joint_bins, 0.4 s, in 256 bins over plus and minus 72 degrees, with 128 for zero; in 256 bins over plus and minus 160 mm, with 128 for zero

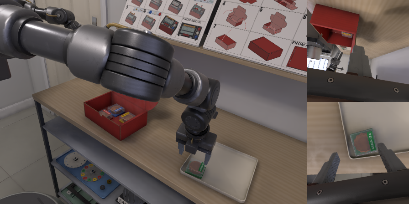R joints 93 78 -124 84 -43 5 -94, 459 -625 879, 27 7 -96, 22 -98 0, 76. L joints 70 27 -81 88 -47 10 56, 553 7 959, 0 -77 -64, 100 -1 0, 0. Torso joints 795. Base. Camera -77 -866 1417, 67 53 -52, 65 -75 7

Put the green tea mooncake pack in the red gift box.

127 128 128 125 129 130 125 175 128 128 128 128 128 128 128 0 128 128 128 128
